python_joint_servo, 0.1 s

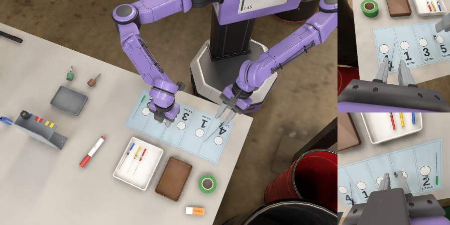R joints 106 81 82 99 -56 -113 95, 490 -472 49, 10 -9 -99, -65 -76 0, 22. L joints 108 -15 71 62 92 50 7, 530 -267 53, 33 -50 -80, -84 -54 0, 28. Torso joints 586. Camera 914 -465 1152, -38 1 -92, 21 98 -7
right.servo_j([1.843, 1.408, 1.425, 1.720, -0.974, -1.975, 1.664])
right.gripper.move(0.022)
left.servo_j([1.885, -0.269, 1.236, 1.076, 1.601, 0.873, 0.124])
left.gripper.move(0.028)
torso.move(0.586)

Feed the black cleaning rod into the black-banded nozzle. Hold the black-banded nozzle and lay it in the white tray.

right.servo_j([1.845, 1.413, 1.424, 1.723, -0.983, -1.975, 1.659])
left.servo_j([1.885, -0.268, 1.235, 1.078, 1.600, 0.872, 0.126])
